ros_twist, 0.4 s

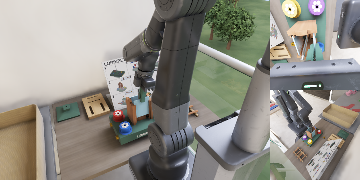R 320 -21 218, 0 15 -99, -100 0 0, 3. Base. Camera -294 258 738, 76 -31 -57, -41 -91 -6

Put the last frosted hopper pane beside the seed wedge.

twist: {linear: {x: 0.001, y: 0.000, z: -0.049}, angular: {x: 0.00, y: 0.00, z: 0.00}}
gripper: {position: 0.000}
cmd_vel: {linear: {x: 0.000, y: 0.000}, angular: {z: 0.000}}
